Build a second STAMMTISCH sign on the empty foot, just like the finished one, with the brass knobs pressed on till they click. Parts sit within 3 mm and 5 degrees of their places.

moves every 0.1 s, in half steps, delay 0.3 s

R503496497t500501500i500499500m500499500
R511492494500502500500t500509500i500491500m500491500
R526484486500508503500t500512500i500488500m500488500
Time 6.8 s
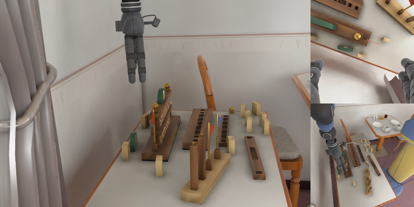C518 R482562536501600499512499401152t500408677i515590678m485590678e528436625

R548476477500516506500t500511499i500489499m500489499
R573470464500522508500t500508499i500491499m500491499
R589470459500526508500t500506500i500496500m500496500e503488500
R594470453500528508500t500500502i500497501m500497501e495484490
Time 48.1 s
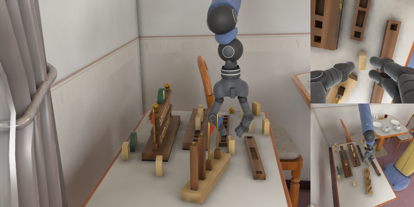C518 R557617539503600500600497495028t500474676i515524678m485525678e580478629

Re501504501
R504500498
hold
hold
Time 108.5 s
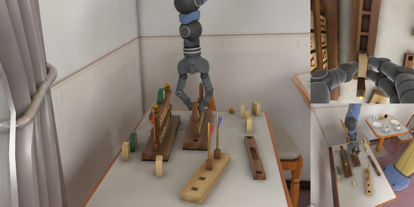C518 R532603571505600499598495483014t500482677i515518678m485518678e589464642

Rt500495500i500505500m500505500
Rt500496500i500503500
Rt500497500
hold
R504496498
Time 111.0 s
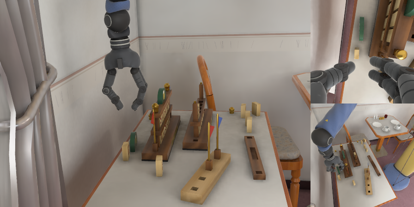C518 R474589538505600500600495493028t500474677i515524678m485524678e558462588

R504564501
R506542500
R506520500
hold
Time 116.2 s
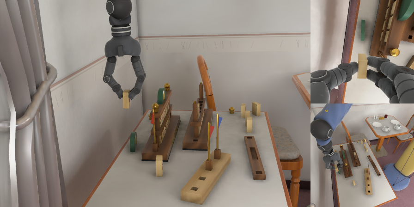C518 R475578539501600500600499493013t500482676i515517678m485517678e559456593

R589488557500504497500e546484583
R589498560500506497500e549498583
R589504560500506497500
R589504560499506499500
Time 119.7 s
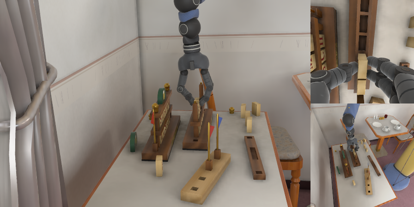C518 R534602582509600498598491481013t500482676i515517678m485517678e595461648

R504504498
hold
hold
hold
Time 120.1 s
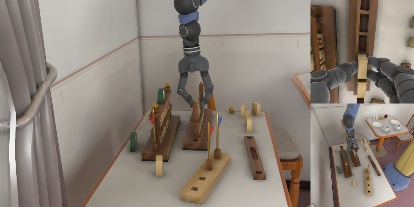C518 R534604582509600498598491481013t500482676i515517678m485517678e594462647

Rt500507498i500494498m500494498
Rt500499500i500499500m500499500
Rt500498500i500501500m500501500
Rt500497500i500503500m500503500
Rt500497500i500504500m500504500
Rt500495500i500506500m500506500
hold
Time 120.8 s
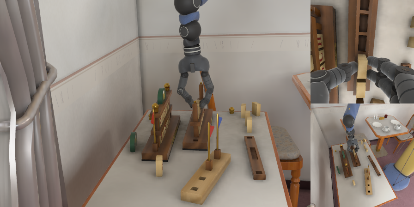C518 R534604582508600498598492481016t500480676i515518678m485518678e594463647

hold
hold
hold
R501488499
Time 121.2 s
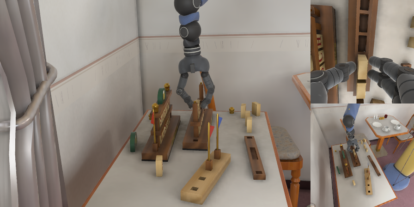C518 R534605582508600498598491481024t500476676i515522678m485522678e594463647

R501472499
R510454498
R523444499
R538450502e525478526
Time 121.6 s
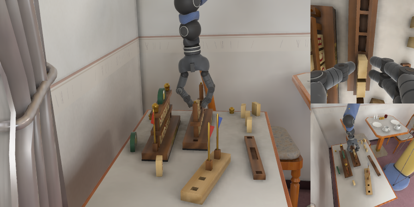C518 R534603582508600499598491481028t500474676i515524678m485525678e595462648

R557472503500502500500e533488530
R575498504500502503500e541504538
R589520503500502503500e544516538
R598534505500504503500e550522537
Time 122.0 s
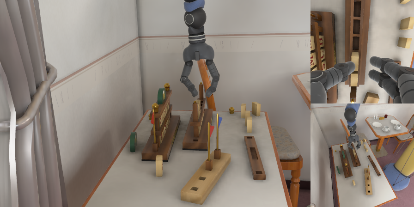C518 R540593583508600498598492480028t500474676i515524678m485525678e599458652

R599540507500504503500e551526536
R598538505500502503500e550526532
R598542503500502503500e548526530
R589542503500504503500e544524526
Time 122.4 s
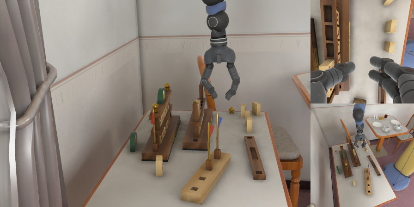C518 R559599584505600499597495478028t500474676i515525678m485525678e609460660

R572542504e533522520
R550536502e517518508
R527532500500500500500
R508520500
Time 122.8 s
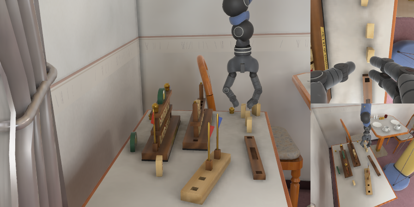C518 R579608585503600499597497476028t500474676i515525678m485525678e619465666

hold
R501498499
hold
hold
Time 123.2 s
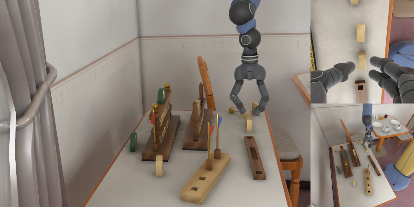C518 R584615586503600499597497476028t500474676i515525678m485525678e621468667

R503508497
R501520496
R501530496
R501534499501500501500
R501528499
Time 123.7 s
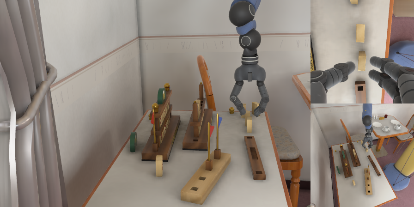C518 R584616585503600499597497476028t500474676i515525678m485525678e620468667

R503516497
R504506498
hold
hold
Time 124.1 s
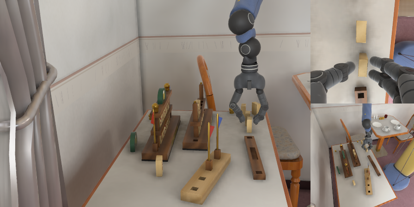C518 R584623585503600500597497476028t500474676i515525678m485525678e618472665

Rt500504500i500495500m500495500
Ri500494500m500494500
Rt500505500
Rt500504500i500494500m500494500
Rt500504500i500494500m500494500
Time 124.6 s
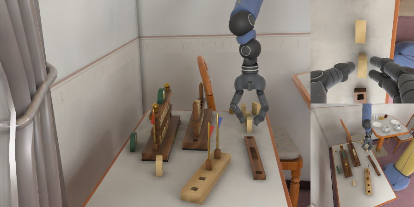C518 R584624585502600500597498476026t500475676i515524678m485524678e617472665

Rt500499500i500494500m500494500
Rt500503499i500497499m500497499
Rt500510496i500494497m500494497
Rt500517493i500491495m500491495
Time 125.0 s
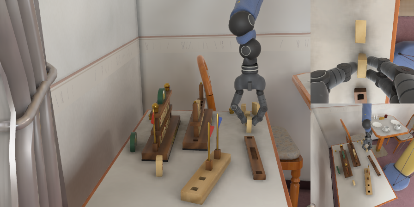C518 R584624585502600500597498476016t500480677i515517679m485517679e618472665

Rt500517493i500490495m500490495
R501494499i500489496m500489496
R500478500i500488496m500488496
R493460502e513480512
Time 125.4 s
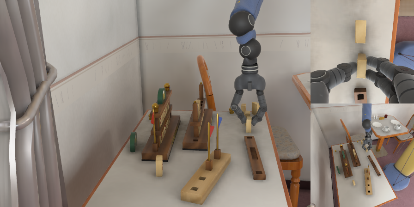C518 R584624585502600500597498476013t500480676i515516678m485516678e617472665

R469448513e510472509
R443444524500498500500e506470505
R424444533
R414446535500498500500
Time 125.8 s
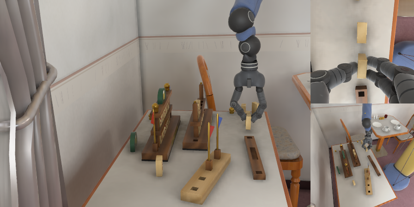C518 R583620586502600499597498476013t500481676i515516678m485516678e619470666

R412448537500496500500
R414450538
R415450536501496501500e483480489
R418452534e477476487
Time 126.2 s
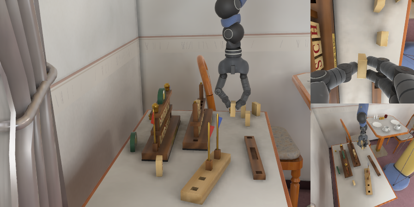C518 R567608592502600499597498477013t500481676i515516678m485516678e620464667

R429462527501498501500
R444478522503498500500
R467498516
R485514505
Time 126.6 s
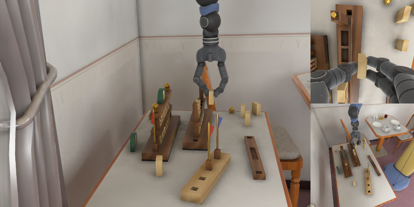C518 R550599600502600499598498480013t500481676i515516678m485516678e617459665

R497512500
hold
hold
hold
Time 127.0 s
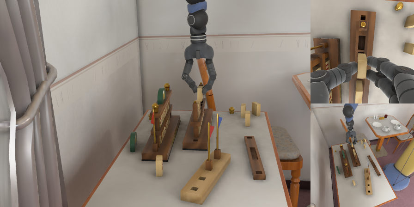C518 R539598605503600499598497481013t500481676i515516678m485516678e613459662

hold
R501500499499500499500
R498504496497500494500
R498506496498500493500
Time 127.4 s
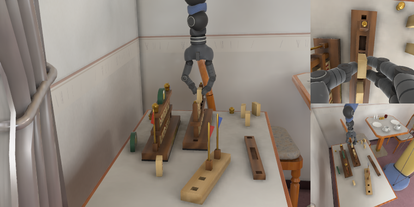C518 R539598605502600500598498481013t500481676i515516678m485516678e613459662

R498506496
R500506497
R503508497
R504508498
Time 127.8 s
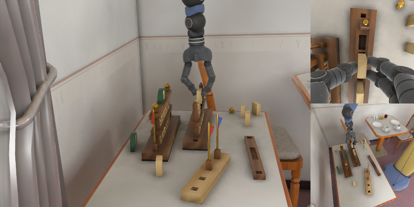C518 R539599604505600498598495481013t500481676i515516678m485516678e611460661

R504508498
R504508498
R504508498
R503506497
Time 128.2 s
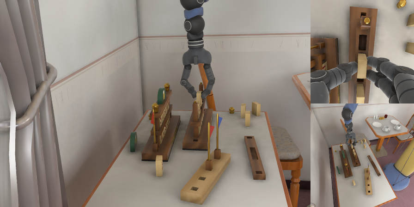C518 R539602604506600498598494481013t500481676i515516678m485516678e610461660

hold
hold
R501496499
hold
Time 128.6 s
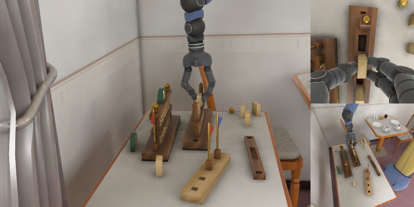C518 R539604604506600498598494481013t500481676i515516678m485516678e609462660

hold
hold
hold
Rt500507498i500494498m500494498
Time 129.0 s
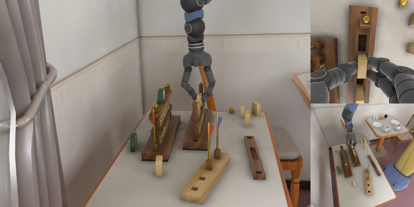C518 R539604604506600498598494481013t500481676i515516678m485516678e609462660

Rt500501500i500499500m500499500
Rt500499500i500501500m500501500
Rt500498500i500503500m500503500
Rt500496500i500504500m500504500
hold
Ri500504500m500504500
